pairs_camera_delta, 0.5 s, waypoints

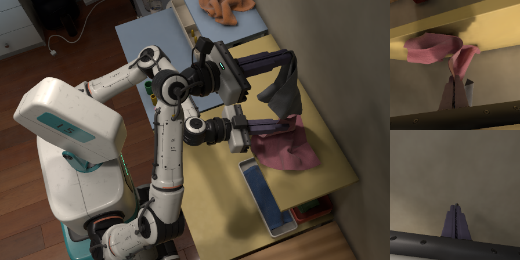R 186 -154 898, 90 -28 33, 41 79 -46, 2. L 249 -13 1192, 97 -7 23, -17 -86 48, 2. Base. Camera 1515, -9 -47 -88

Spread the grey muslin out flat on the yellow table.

R: position x=-1 y=-3 z=-5 rotation rx=+0.7 ry=+1.4 rz=-0.9 grip=-2 | L: position x=+3 y=+8 z=+16 rotation rx=-0.1 ry=-1.2 rz=+0.7 grip=-2 | base forward=+0 left=+0 turn_left=+0.0
